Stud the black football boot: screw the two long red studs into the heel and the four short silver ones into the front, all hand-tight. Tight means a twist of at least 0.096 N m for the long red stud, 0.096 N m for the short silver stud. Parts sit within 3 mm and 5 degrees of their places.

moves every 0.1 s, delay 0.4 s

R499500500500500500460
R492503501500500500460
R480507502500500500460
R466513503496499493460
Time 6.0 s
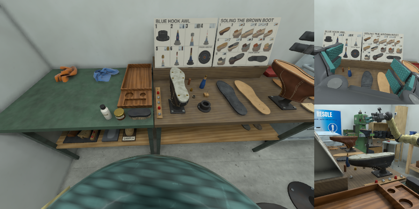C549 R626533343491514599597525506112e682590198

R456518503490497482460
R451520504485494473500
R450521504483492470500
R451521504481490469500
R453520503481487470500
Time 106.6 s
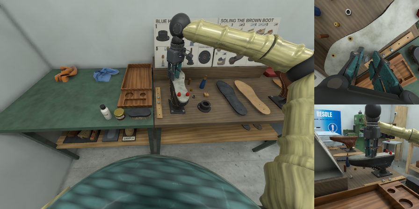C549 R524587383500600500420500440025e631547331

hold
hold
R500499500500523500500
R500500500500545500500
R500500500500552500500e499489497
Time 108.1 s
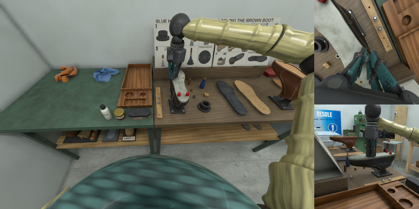C549 R524587383500600500437500578013e630536327

R500500500500553499500
R500500500500552499500e496484495
R500500500500552500500
R500500500500552500500
R500500500500552499500
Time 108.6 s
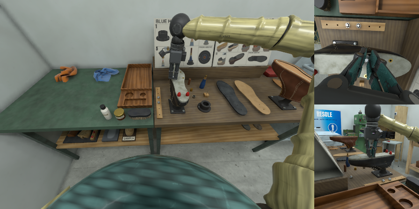C549 R524587383500600500531500595013e629528324

R500500500500552499500e493483494
R500500500500552499500
R500500500500552499500
R500500500500552499500
R500500500500552499500e491481493
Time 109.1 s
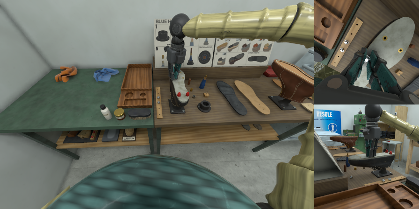C549 R524587384500600500597500525013e627519321

R500500500500553499500
R500500500500553499500
R500500500500546499500
R500500500500535500515
R500500500500520500512
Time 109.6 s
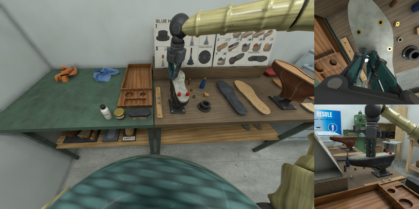C549 R524587384500600500580500440013e623508317

hold
hold
R499499500500497499500
R499499500500479500500e506512506
R500500500499457500500
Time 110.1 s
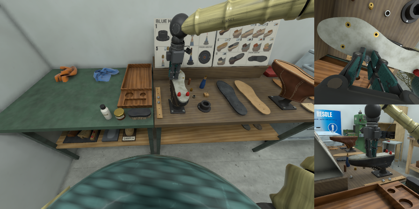C549 R524587383500600501509501400026e617499313

R501501500499448500500
R500500500500448500500
R499499499500448500500
R499500500500448500500e511523509
R500501500500448501500
